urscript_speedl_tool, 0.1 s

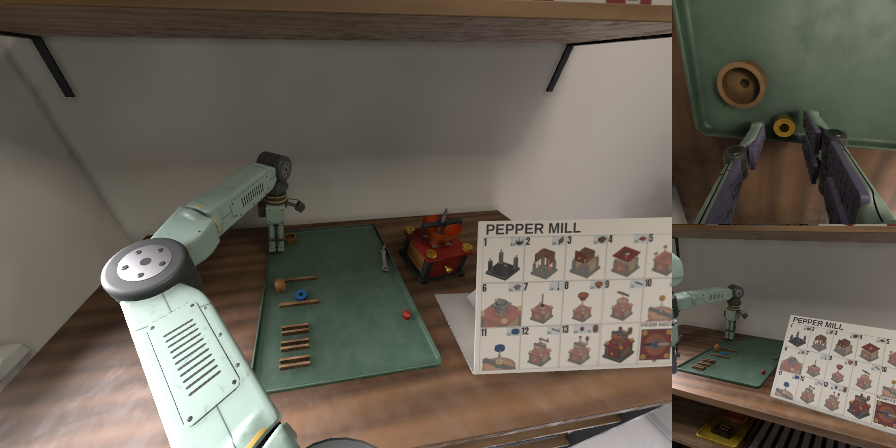R -191 451 560, -12 99 -3, 23 0 -97, 38. Base. Camera 496, 0 57 82, 100 0 0

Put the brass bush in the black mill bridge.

speedl(in_tool([0.013, 0.002, 0.036, 0.00, 0.00, 0.00]), a=5)
rq_move(174)
set_base([0.000, 0.000, 0.00])
